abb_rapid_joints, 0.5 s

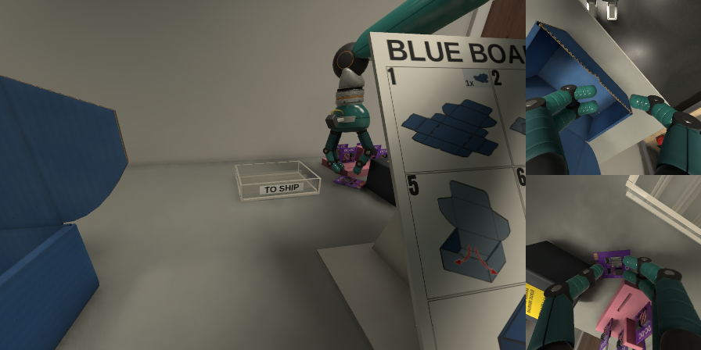R joints 78 109 -97 97 107 -68 7, 298 -577 899, -13 1 -99, 98 -14 -13, 28, tips 0 -23 145, 12 22 147, -12 22 147. L joints 97 60 -75 113 99 -87 -15, 410 138 997, 0 0 -100, -2 100 0, 40, tips 0 29 130, 12 -28 130, -12 -28 130. Torso joints 478. Base. Head -51 22. Camera 165 -73 1069, 58 -73 -37, -78 -62 0
T_ROB_R: MoveAbsJ [77.6,109.0,-96.6,97.1,107.0,-68.3,7.4], vmax, fine, tool0;
T_ROB_R: g_MoveTo 27.6;
T_ROB_R: Set_thumb [0.0,-23.0,145.3];
T_ROB_R: Set_index [11.5,21.8,146.7];
T_ROB_R: Set_middle [-11.5,21.5,146.7];
T_ROB_L: MoveAbsJ [97.1,60.3,-75.4,113.2,98.7,-86.5,-15.3], vmax, fine, tool0;
T_ROB_L: g_MoveTo 40.1;
T_ROB_L: Set_thumb [0.0,29.2,129.9];
T_ROB_L: Set_index [11.5,-28.4,130.0];
T_ROB_L: Set_middle [-11.5,-27.5,130.4];
Set_torso [477.5];
Set_base [0.0,0.0,0.0];
Set_head [-51.5,21.9];

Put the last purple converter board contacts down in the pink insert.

T_ROB_R: MoveAbsJ [75.6,109.0,-97.6,98.4,106.1,-61.1,9.4], vmax, fine, tool0;
T_ROB_R: g_MoveTo 45.9;
T_ROB_R: Set_thumb [0.0,-32.3,145.3];
T_ROB_R: Set_index [11.5,31.0,146.7];
T_ROB_R: Set_middle [-11.5,30.9,146.7];
T_ROB_L: g_MoveTo 39.8;
T_ROB_L: Set_thumb [0.0,28.8,130.1];
T_ROB_L: Set_index [11.5,-29.0,130.0];
T_ROB_L: Set_middle [-11.5,-27.9,129.9];
Set_base [0.0,0.2,0.0];
